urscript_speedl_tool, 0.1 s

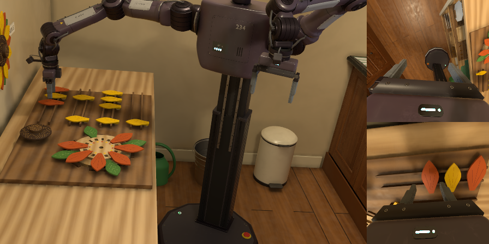R -500 887 1862, 0 100 0, -7 0 100, 62. L 332 559 1304, 0 100 0, -93 0 37, 110. Base. Camera 980, 5 46 88, 99 -10 0

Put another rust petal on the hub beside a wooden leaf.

speedl(in_tool([0.016, 0.017, 0.043, 0.00, 0.00, 0.00]), a=5) # right
rq_move(112) # right
speedl(in_tool([0.000, 0.000, 0.000, 0.00, 0.00, 0.00]), a=5) # left
rq_move(0) # left
set_base([0.000, 0.000, 0.00])
